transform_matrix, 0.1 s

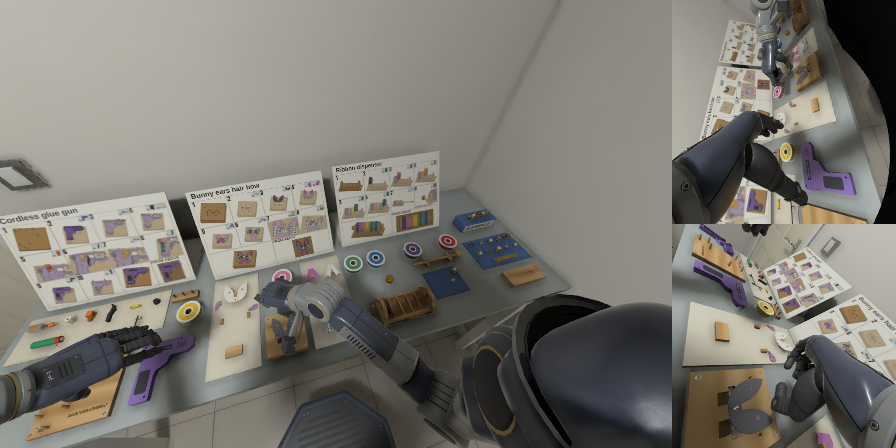R 407 78 65, 18 17 -97, 58 77 24, 12, tips 18 28 107, 18 66 108, 6 44 72, -10 40 63, -21 38 56. L 309 354 179, 27 17 -95, -43 90 4, 96, tips 15 12 123, 21 -106 124, 4 -106 125, -13 -107 122, -28 -104 102. Base. Camera 108 -20 688, 66 -18 -73, -26 -96 0
right matrix: -0.792 0.585 0.177 0.407 0.610 0.775 0.168 0.078 -0.039 0.241 -0.970 0.065; gripper: 0.012; thumb: 0.018 0.028 0.107; index: 0.018 0.066 0.108; middle: 0.006 0.044 0.072; ring: -0.010 0.040 0.063; little: -0.021 0.038 0.056
left matrix: -0.860 -0.435 0.268 0.309 -0.402 0.900 0.170 0.354 -0.315 0.039 -0.948 0.179; gripper: 0.096; thumb: 0.015 0.012 0.123; index: 0.021 -0.106 0.124; middle: 0.004 -0.106 0.125; ring: -0.013 -0.107 0.122; little: -0.028 -0.104 0.102
base: 0.000 0.000 0.000

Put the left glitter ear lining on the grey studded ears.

right matrix: -0.642 0.748 0.172 0.426 0.767 0.624 0.149 0.105 0.004 0.227 -0.974 0.064; thumb: 0.017 0.028 0.107; index: 0.018 0.066 0.107; middle: 0.007 0.044 0.074; ring: -0.010 0.040 0.065; little: -0.021 0.038 0.058
left matrix: -0.860 -0.434 0.267 0.310 -0.402 0.900 0.171 0.353 -0.314 0.039 -0.948 0.179
